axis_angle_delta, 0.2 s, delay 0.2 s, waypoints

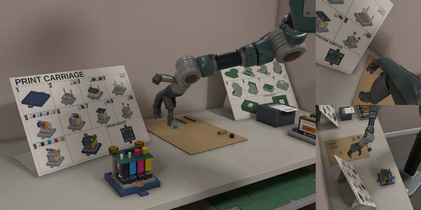R 520 -324 92, 5 -2 -100, 83 -56 5, 60, tips 15 9 124, 24 84 125, 6 84 125, -10 40 66, -22 39 59. Base. Camera 53 692 445, 42 -87 -26, -90 -44 1

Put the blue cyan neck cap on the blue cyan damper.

position: 1.2 -10.1 -2.2; rotation: 0.13 0.99 0.03 1.6; gripper: 6.0; thumb: 0.0 0.0 0.0; index: 0.0 0.0 0.0; middle: 0.0 0.0 0.0; ring: 0.0 0.0 0.0; little: 0.1 0.0 -0.2
base: 0.0 0.0 0.0
